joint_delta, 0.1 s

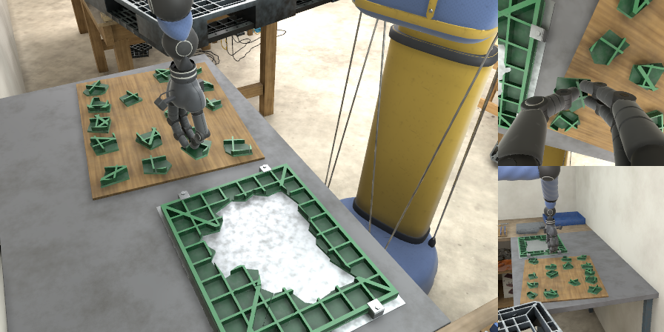R joints 95 45 -121 110 -63 -6 -114, 672 -279 85, 0 0 -100, -6 -100 0, 3, tips 0 -14 176, 15 7 177, -15 17 178. Torso joints 872. Base. Camera 1216 430 754, -55 -52 -65, -68 73 0

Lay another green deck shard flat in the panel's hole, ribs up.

R483483532492478500706497t500506497i500497499m500493497 B500500500
